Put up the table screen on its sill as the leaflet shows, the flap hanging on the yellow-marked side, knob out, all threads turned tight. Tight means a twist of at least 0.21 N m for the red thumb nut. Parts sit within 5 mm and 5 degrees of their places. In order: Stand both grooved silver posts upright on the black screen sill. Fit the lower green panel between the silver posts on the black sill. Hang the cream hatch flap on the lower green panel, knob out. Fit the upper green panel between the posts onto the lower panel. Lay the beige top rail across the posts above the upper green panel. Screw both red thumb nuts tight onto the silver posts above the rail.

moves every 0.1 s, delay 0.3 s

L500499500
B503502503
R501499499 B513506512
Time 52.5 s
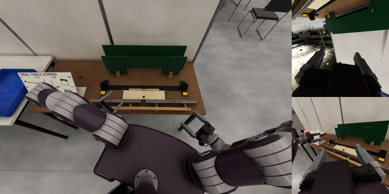C560 R555654308438507578578500563094e609583268 L447669351557507582425466556094e394600312

B525512525
R500501505 L500502504 B536517536
B545522545
B551526551
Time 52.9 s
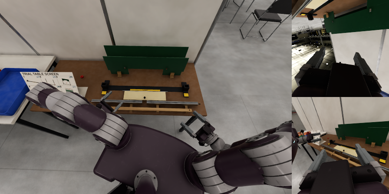C559 R555653309438507578578500563094e609583271 L447668352557507582425465556094e394599315

B554528555
B555528555
B552527553
B547524548
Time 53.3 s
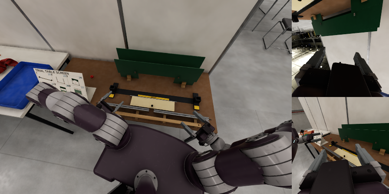C560 R555654308437507578578500563094e608583268 L447669351557507582425466556094e393600312

B539520540
B529515529
B517508517
hold
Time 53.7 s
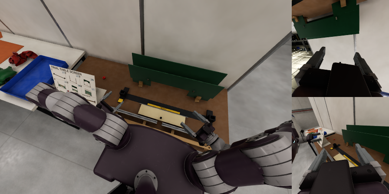C560 R555654307437508578578500563094e609583267 L447669350558507581425466556094e394600310

hold
L502498497
hold
hold
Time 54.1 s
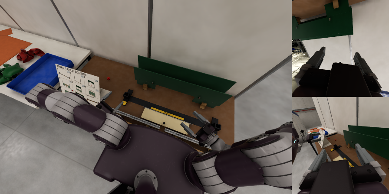C560 R555654307438507578578500563094e609583267 L447669350558507582425466556094e394600311

hold
hold
hold
hold
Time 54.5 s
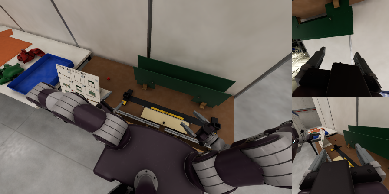C560 R555654308437508578578500563094e609583268 L447669351557507582425466556094e394600312

L500501500500500501500
L498506502498499504500
L494513505496497508500
L490520507493496513500
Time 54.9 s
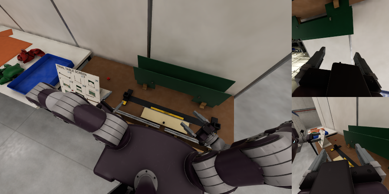C560 R555654308438507578578500563094e609583269 L447669351557507582425465556094e394600313

L485526507490496518500
L480532506487495521500
L475537503484494524500
L469539498480494527500
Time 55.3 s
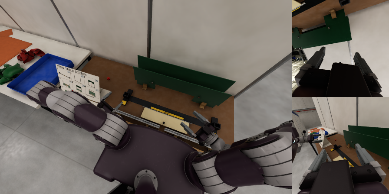C560 R555654308438507578578500563094e609583268 L442677354550525583429457556094e395597314

L465538490476494528500
L463534481473495527500
L464529472470495524500
L468522463468495520500
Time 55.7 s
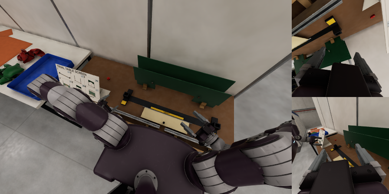C560 R555654308438507578578500563094e609583268 L430694353527562574442450564094e400591319

L476513457466494516500
L489505454466496511500
L508500455466501504500
L527497462468508497500
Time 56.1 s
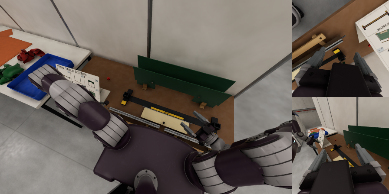C560 R555654308438507578578500563094e609583268 L416704338500592539450466580094e407583323

L544493471472513490500
L558491481478517483500
L568491491485522478500
L570491498491525475500e530507539
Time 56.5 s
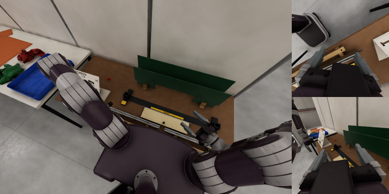C560 R555654308438507578578500563094e609583269 L426703322504600495459506591094e418577332

L581490500496528469500
L596484500498531462500e568506475
L600482497499531460500
L594477493500528462500
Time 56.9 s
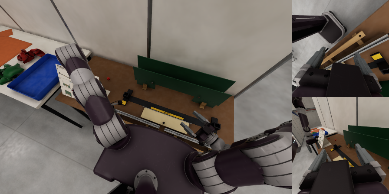C560 R555655308437507578578500563094e610585268 L447702324524596483486521597094e428578345

L562479501504517473500
L540486508508509480500
L529488506507506484500
L520491503506504489500
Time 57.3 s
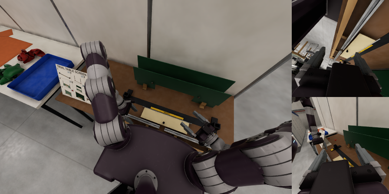C560 R555654308438507578578500563094e608583268 L480694326555579472529513595094e445580352

L511495501503502493500
L505498500501500497500e512500434
Le511499434
L500499499e512498434
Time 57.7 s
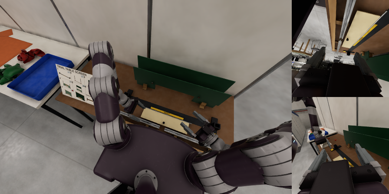C560 R555654308438507578578500563094e609583268 L489691328565571474537500593094e450581354

Le512497434
Le513497434
Le513497434
Le513497434
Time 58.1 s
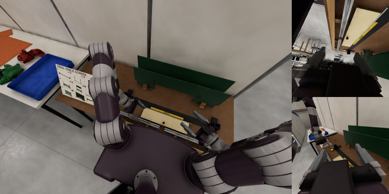C560 R555654308437507578578500563094e609583268 L489691328566571474537500593094e450581354

hold
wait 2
R501502500499501499500
R505508503496503498500
R510516507492506497500
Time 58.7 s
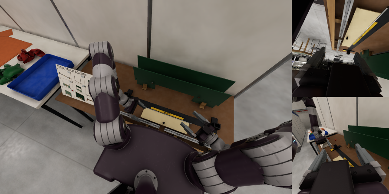C560 R555654308438507578578500563094e609583268 L490691328566571474536500593094e450581353

R516523509488508496500
R522530509484511495500
R528535508481514495500
R534540506478517495500
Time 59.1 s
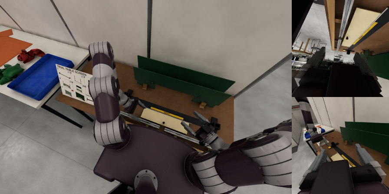C560 R559661311444519581583504556094e608583269 L490691328566571474536500593094e450581353

R540543502474521495500
R545544495472524496500
R548543487471528497500
R549540479469532499500
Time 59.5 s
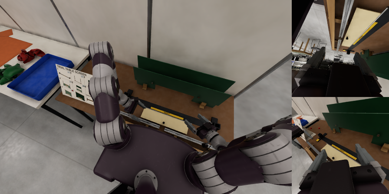C560 R573678314466548581594513532094e607583272 L490691328566571474536500593094e450581353

R547536470469535501500
R541530463470538503500e486492510 Le499500500
R532523458472541504500
R521517456473543506500
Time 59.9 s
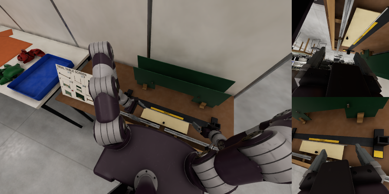C560 R594696305499580560597516481094e605581275 L490691328566571474536500593094e450581353

R510511457476545509500
R497506461479547510500e487494511 Le500500501
R484503465482546512500e487495509
R467501470483545517500e491497508
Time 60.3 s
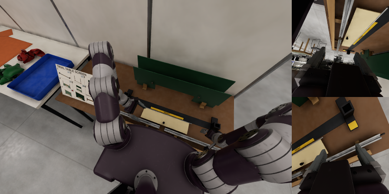C560 R604704287514597521565507424094e601578279 L490690328566571474536500593094e450581353

R451499478485542523500e494500505 Le499500500
R444495494491534528500e498502503
R448491510498524529500e502503499 Le500500501
R458487523504518528500
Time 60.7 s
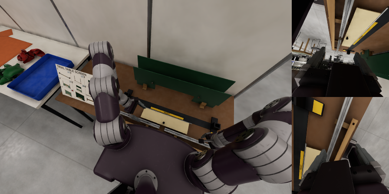C560 R591705275493599491504492400094e597577281 L490690328566571474536500593094e450581354

R467483528508514526500
R474481531511512523500
R481480531512511519500
R487481528511509515500
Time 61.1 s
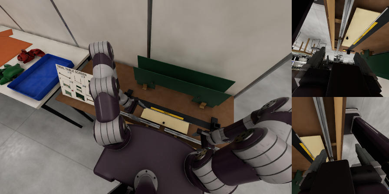C560 R572700283453588501478490403094e597579281 L490691328566571474537500593094e450581354

R492484523509507511500
R496488516507505508500
R497492509505503505500
R499496503503502503500
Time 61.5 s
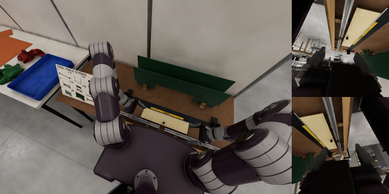C560 R566692296437575520466497406094e598579280 L490691328566571474536500593094e450581354

hold
hold
hold
hold
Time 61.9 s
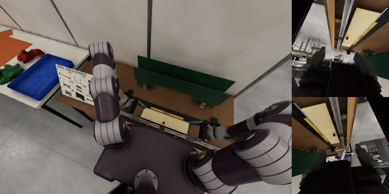C560 R566690298434571526463500407094e599580279 L490691328566571474536500593094e450581354

hold
R499499498
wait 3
R498521500500500500462 L502520498500500499462
R495543501501500501500 L505542497499500498500
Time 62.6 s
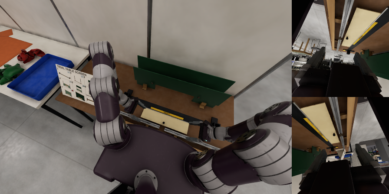C560 R566690298434571526463500407094e599580279 L490691328566571474536500593094e450581354

R494552502501500502500 L506550496499500498500
R495548502501500502500 L506546496500499498500
R497529500 L503528497
R498510498 L500510497
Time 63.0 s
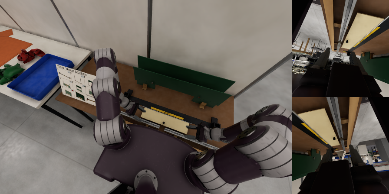C560 R564705299432569526464500407056e602595282 L491705327567569473537501593056e450598358

hold
hold
hold
hold
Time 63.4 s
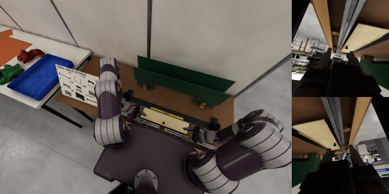C560 R563713299432568526464500407056e602604283 L492713326568568474536500593056e450606359

R501499500 L500499500
R501499500
hold
hold
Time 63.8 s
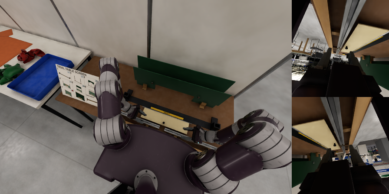C560 R563713299432568526464500407056e602603282 L492713326568568474536500593056e450606358

R504504498 L495504501
R509510495 L490510503500500501500
R517518490500500499500 L482519507500500502500
R525526486499501498500 L476526510501500503500
R527530485499501497500 L473529510
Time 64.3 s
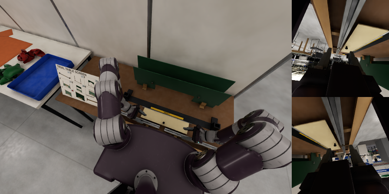C560 R565714299432568527464500407056e604606282 L491714327568568474536500593056e448608358

R525529487499500497500 L474529509501500503500
R518525490 L481526507
R512520494499500498500 L488520505501500502500
R507513497 L493513503
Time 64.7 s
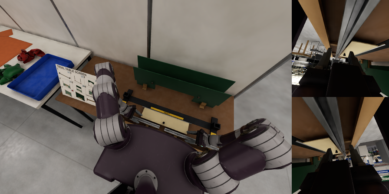C560 R574725293434570527463500407056e610617275 L481725331566570474536500593056e439617356

R504508498 L496508501
hold
hold
hold
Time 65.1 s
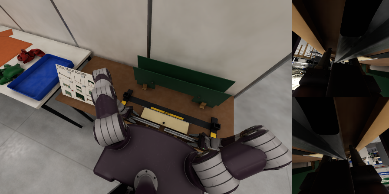C560 R579733291435571526463500407056e612623273 L476733333565572475536500593056e436623354

hold
hold
hold
R499499499
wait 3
R500499499500500500460 L499499499500500500460
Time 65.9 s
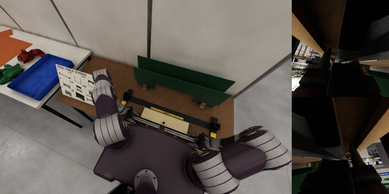C560 R579734291435571526463500407056e612623273 L476734333564572475536500593056e437623354

R500499499500500500460 L499499499500500500460
R500500499500500500460 L500499500500500500460
R500500499500500500490 L500499500500500500470
R500500499500500500490
R500500499500500500490
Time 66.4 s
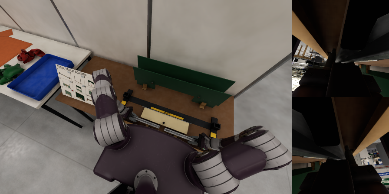C560 R579734291435571526463500407030e612623273 L476733333564572475536500593030e437623354

R500496499 L500496499
R499490499 L500489499
R500479500 L500478499
R500467499500500499500 L499467500501500500500
R503461500500500497500 L498461503504500502500
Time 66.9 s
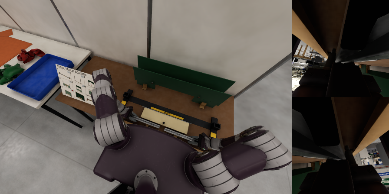C560 R579732291435572526463500407030e612621273 L476732333564572475536500593031e436621354

R507463502500500493500 L496463507507499504500
R512468504500501490500 L495469512510499506500
R515473505500502487500 L494473516513498507500
R517475505500502486500 L492474518515498509500
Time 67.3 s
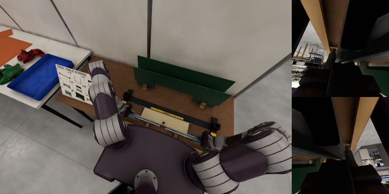C560 R581718291440576526462502407030e610604273 L475717335561577481535496594031e437604355

R518475505499501485500 L491475518515498509500
R518475505499501485500 L492475518515497509500
R517476505500502485500 L492475518516497509500
R517475505500502485500 L491475518515498510500
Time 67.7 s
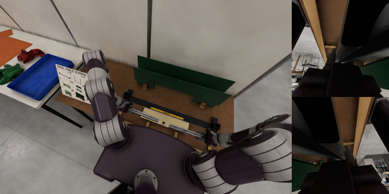C560 R589707294459587527461510409030e603587273 L471706343550587500533481592031e440588352

R518474505499501485500 L491475518513497511500
R519474505499501485500 L491476517512496512500
R519474506500502485500 L491478516511495513500
R519475506499502485500 L490478515509494514500
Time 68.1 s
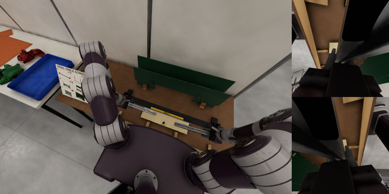C560 R597697297482595526461518409030e592574272 L468696352535591522533466588031e446574347

R519476506497501485500 L490478515508493514500
R520479507495501487500 L490478516508493515500
R520483509492501490500 L491479517508493515500
R520487510490500492500 L491480516505494515500
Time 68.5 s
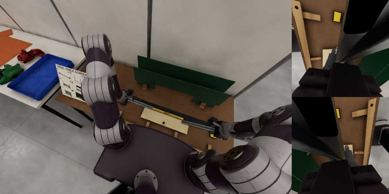C560 R606686300506597524464524410030e582565270 L464687359513592538533460586031e456564341

R520489511489500493500 L492483517501495514500
R520489510489500492500 L492485519497496514500
R520489510489500492500 L492487520494498513500
R520487510488500492500 L494488521491499513500
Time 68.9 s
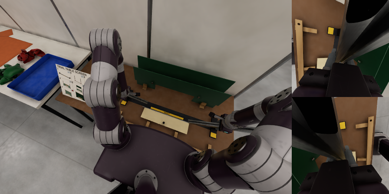C560 R614681304520598509466516407030e587557283 L459679366489589544534462586031e466558337

R519487510488501492500 L495489523490499513500
R520486512489501492500 L495490524490499512500
R520486512489500492500 L494489524490499513500
R521485512488500491500 L494489523489499513500
